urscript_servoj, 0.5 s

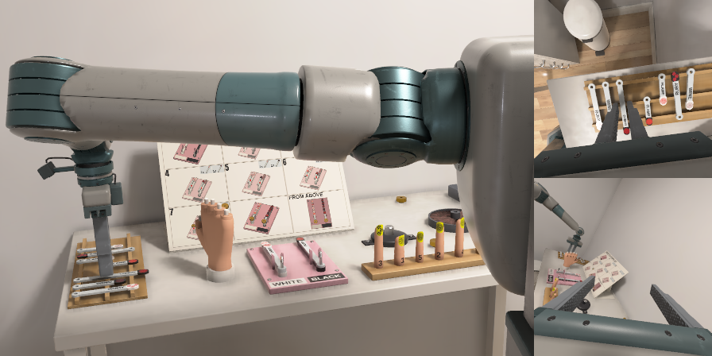R joints 36 25 -4 130 -94 70 -33, 546 -79 342, 35 94 -7, 87 -29 40, 128. L joints 57 102 -75 94 96 -72 -80, 339 746 38, 0 -1 -100, 94 33 0, 20. Torso joints 622. Camera -738 311 498, 96 11 -26, 10 -99 -4
servoj([0.6360, 0.4438, -0.0678, 2.2656, -1.6416, 1.2269, -0.5777]) # right
rq_move(0) # right
servoj([0.9893, 1.7862, -1.3040, 1.6328, 1.6787, -1.2613, -1.3876]) # left
rq_move(215) # left
set_torso([0.622])

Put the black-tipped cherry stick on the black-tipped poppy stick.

servoj([0.9807, 1.7809, -1.3189, 1.6298, 1.6760, -1.2364, -1.3862]) # left
